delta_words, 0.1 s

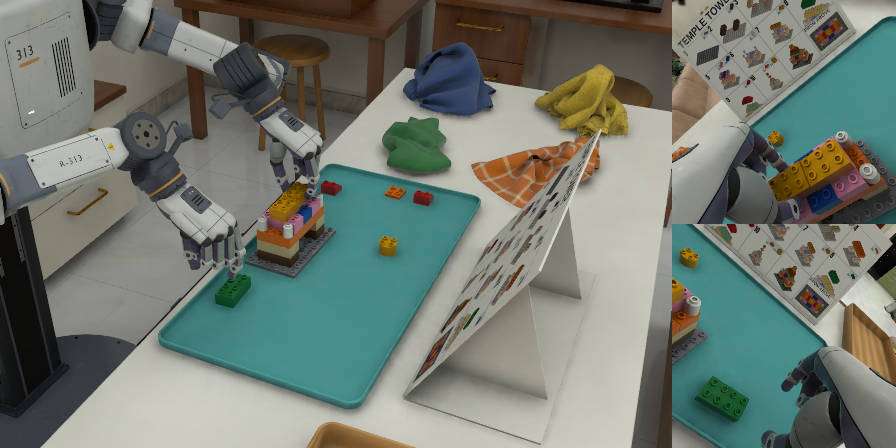R -172 708 1002, 0 100 0, 93 0 -36, 30, tips 15 16 124, 15 78 125, 6 44 74, -10 40 66, -21 39 60. L -54 691 1209, 3 100 -1, -90 3 43, 14, tips 14 -26 124, 15 -67 125, 6 -45 62, -10 -43 56, -22 -42 51. Camera 800, 1 53 85, 100 -2 0

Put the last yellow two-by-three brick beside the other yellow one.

R right 1 down 1 tipaway 0 close 1t500500500i500500500m500500500r500500500l500500500 L left 1 down 10 away 1 tipaway 1 tipleft 2 close 14t503478493i504522493m500500500r500500500l501501500
